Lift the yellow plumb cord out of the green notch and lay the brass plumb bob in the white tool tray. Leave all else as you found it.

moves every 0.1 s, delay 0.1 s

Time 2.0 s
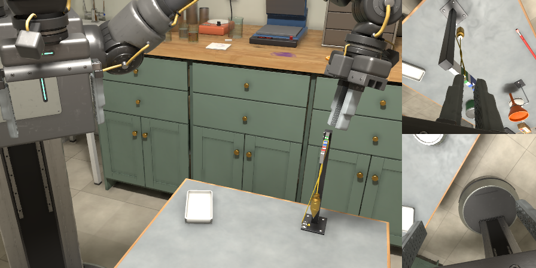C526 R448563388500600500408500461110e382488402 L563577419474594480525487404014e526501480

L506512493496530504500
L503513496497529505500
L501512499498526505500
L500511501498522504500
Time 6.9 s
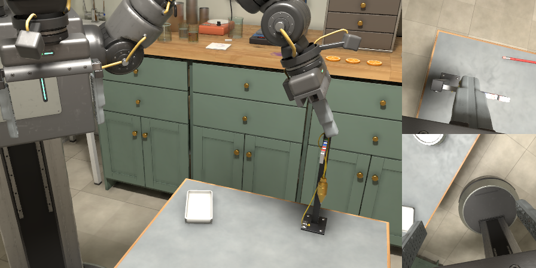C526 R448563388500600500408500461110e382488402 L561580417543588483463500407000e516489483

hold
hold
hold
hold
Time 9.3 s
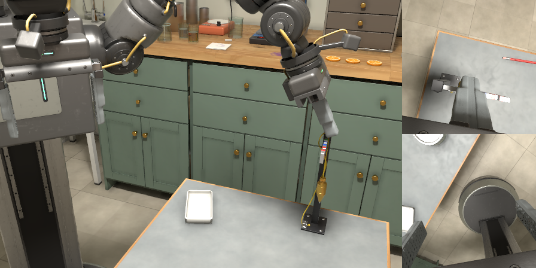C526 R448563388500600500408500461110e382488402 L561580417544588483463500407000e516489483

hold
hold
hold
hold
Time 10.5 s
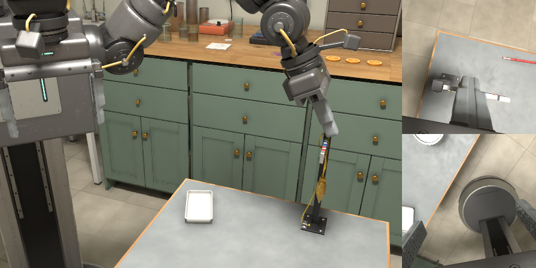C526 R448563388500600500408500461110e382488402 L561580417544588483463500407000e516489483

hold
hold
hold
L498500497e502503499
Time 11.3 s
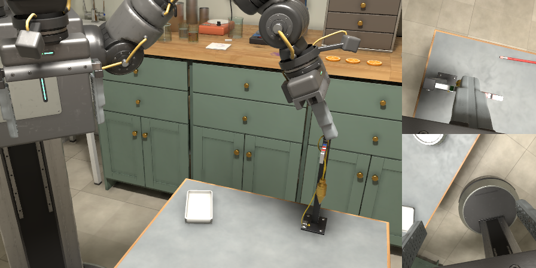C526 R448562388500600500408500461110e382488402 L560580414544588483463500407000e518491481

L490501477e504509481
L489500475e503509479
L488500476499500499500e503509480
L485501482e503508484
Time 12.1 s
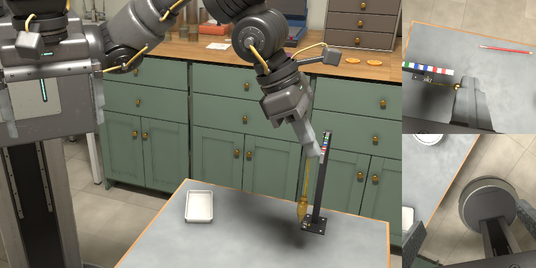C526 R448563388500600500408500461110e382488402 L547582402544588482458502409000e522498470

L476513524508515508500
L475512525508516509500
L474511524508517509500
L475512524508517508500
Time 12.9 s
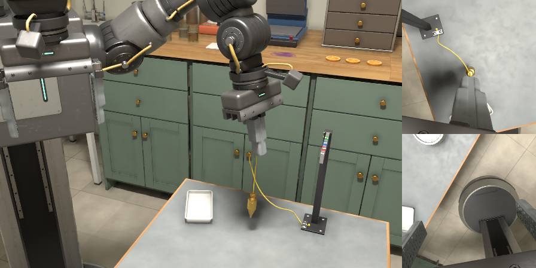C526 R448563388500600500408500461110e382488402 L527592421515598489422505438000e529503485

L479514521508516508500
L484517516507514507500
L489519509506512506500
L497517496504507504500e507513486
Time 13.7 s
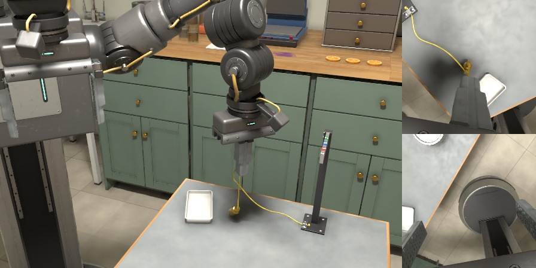C526 R448563388500600500408500461110e382488402 L521605423500600501408500461000e533510480

L507525484
L511529485
L514532485499500500516
L514529487
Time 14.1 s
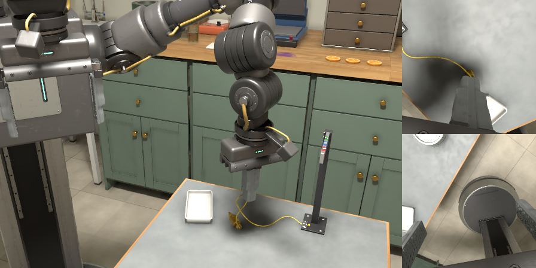C526 R448562388500600500408500461110e382488402 L525616416500600501408500461000e533515471

L511523491500500500540
L505512497499500499536
L498503503
L492498510
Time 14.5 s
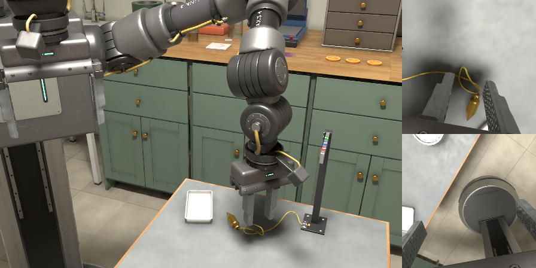C526 R449563388500600500408500461110e382488402 L529624414500600500408500461043e534521465

L488497516500500500500
L485497520
L484497521
L488497517e504501513
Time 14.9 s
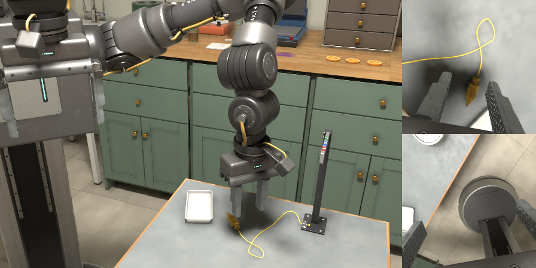C526 R448563388500600500408500461110e382488402 L524623420500600500408500461044e535520470

L492498511
L496499505
hold
hold
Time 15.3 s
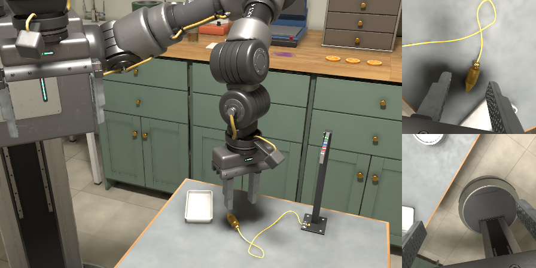C526 R448563388500600500408500461110e382488402 L521623424500600500408500461044e537520474

hold
L497507501500502500500
L495515502500503500495
L493522503500504500500
L494526503500505500493
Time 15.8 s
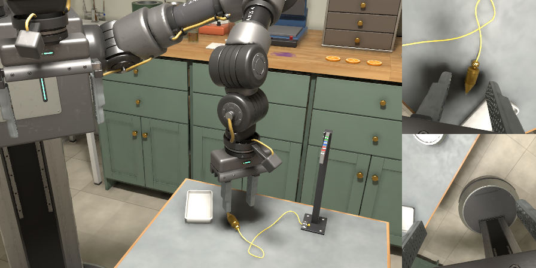C526 R448562388500600500408500461110e382488402 L520625424500600500407500463044e537521473

L496524502
L498518501
L499512500
L500507500
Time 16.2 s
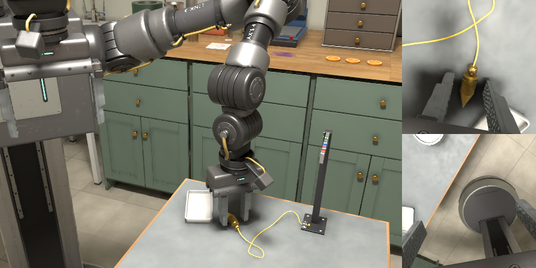C526 R448563388500600500408500461110e382488402 L518635425500600500406500467037e538526469

hold
hold
L500500500500500500463
hold
hold
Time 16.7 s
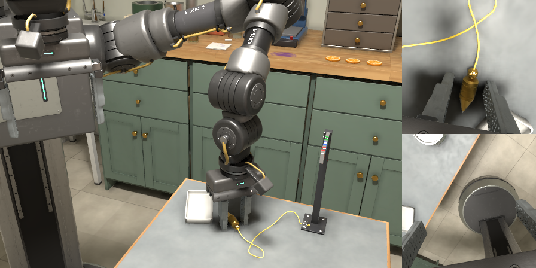C526 R448563388500600500408500461110e382488402 L518637425500600500406500467037e538527468

hold
hold
hold
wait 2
L498495502500501500500
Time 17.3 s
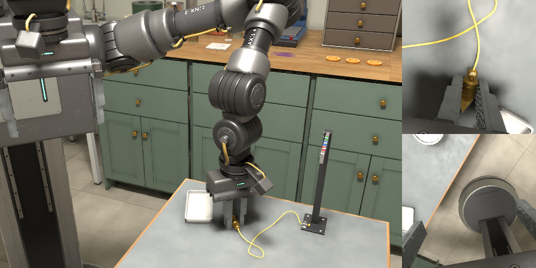C526 R448563388500600500408500461110e382488402 L518637425500600500406500467017e538527468

L495489503500502500500
L490482507500504500500
L484477511500507500500
L475480518500513500500
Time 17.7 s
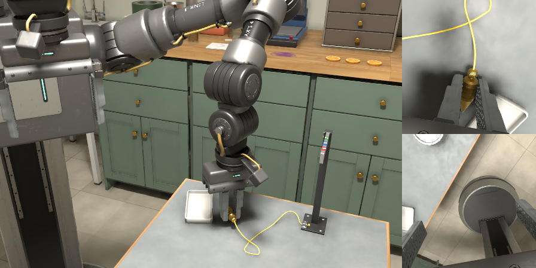C526 R448563388500600500408500461110e382488402 L516632427500600500404500471017e538525470

L469487522500517500500e498491506
L469495522501517500500e499495500
L473499518501515501500
L481502513501511501500
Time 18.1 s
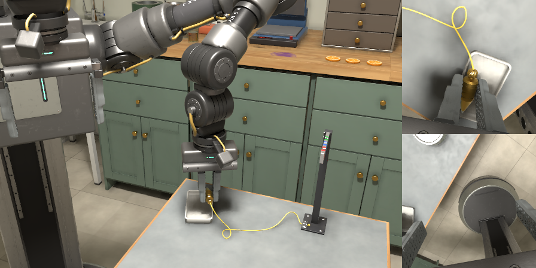C526 R448563388500600500408500461110e382488402 L504627435501600500400501493017e536521472

L489502508500507500500
L495501504500503500500
hold
hold
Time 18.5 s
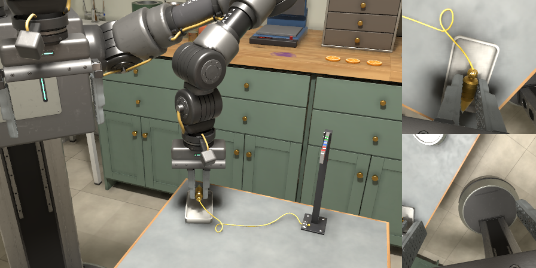C526 R448563388500600500408500461110e382488402 L500628438500600500400500501017e536520470

hold
L500504500500501500500
L501508500500502500500
L501512500500502500500
L501514501
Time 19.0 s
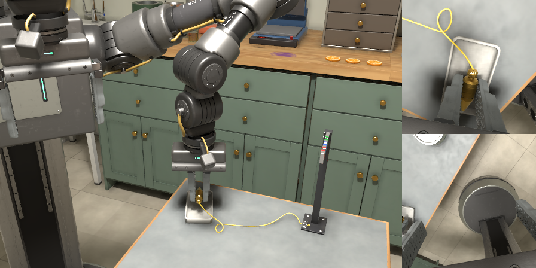C526 R448562388500600500408500461110e382488402 L500629438500600500400500503017e536522469

L500513501
L500510501
L500506500
L500503500
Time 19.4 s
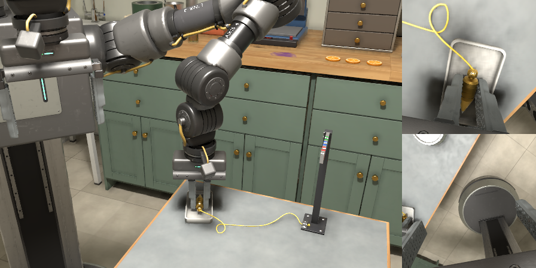C526 R448563388500600500408500461110e382488402 L500635439500600500400500504017e537525467

hold
L499500500
hold
hold
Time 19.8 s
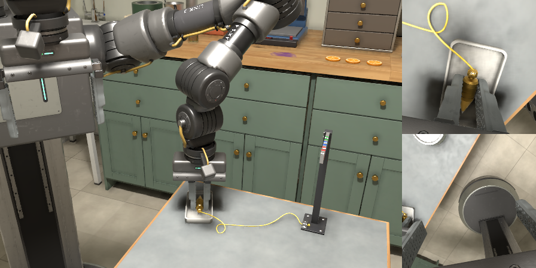C526 R448563388500600500408500461110e382488402 L500636439500600500400500504017e537526467

L500500500
L500500500500501500510
hold
L500500500500500500500
hold
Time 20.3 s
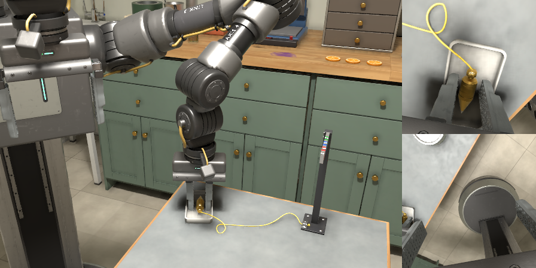C526 R448563388500600500408500461110e382488402 L500636439500600500400500504027e537526467

L500498500
L500494500
L500486500500500500503
L500476499
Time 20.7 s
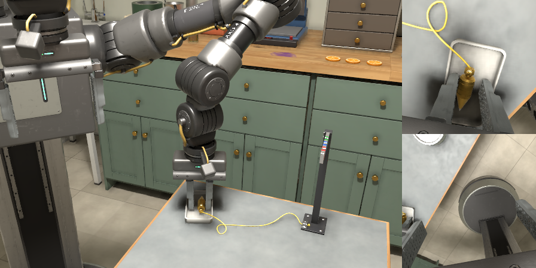C526 R448563388500600500408500461110e382488402 L500634438500600500400500504030e537526467

L502465497500500500519
L504456495
L505453493500500500520e491472525
L506454493e491475524
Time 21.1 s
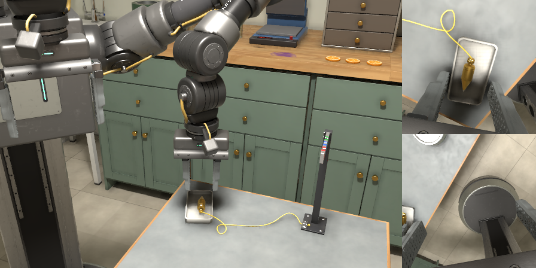C526 R448563388500600500408500461110e382488402 L501619437500600500400500504056e535516474

L505461494501500500507e492480518
L504473496
L502486498
L501494499
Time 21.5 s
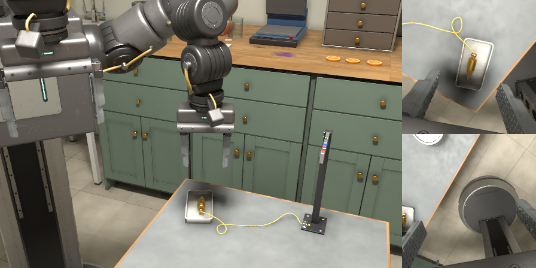C526 R448562388500600500408500461110e382488402 L503605435500600500400500504070e532508482

hold
hold
hold
hold
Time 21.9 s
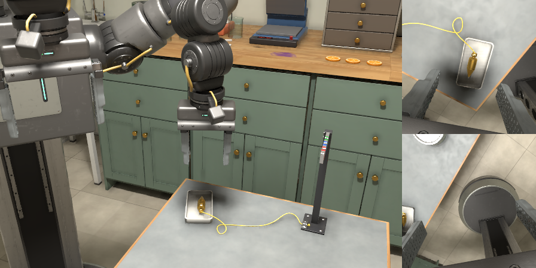C526 R448563388500600500408500461110e382488402 L504604435500600500400500504070e531507483

hold
hold
hold
hold
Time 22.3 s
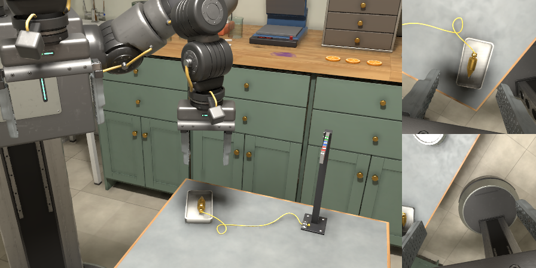C526 R448563388500600500408500461110e382488402 L504604435500600500400500504070e531507483

hold
hold
hold
hold
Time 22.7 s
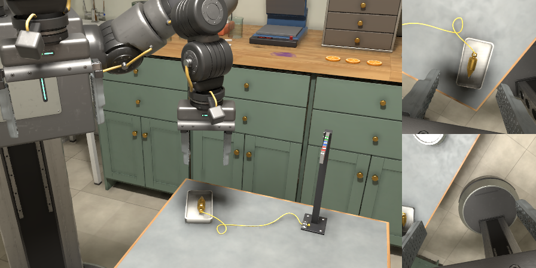C526 R448563388500600500408500461110e382488402 L504604435500600500400500504070e531507483

done
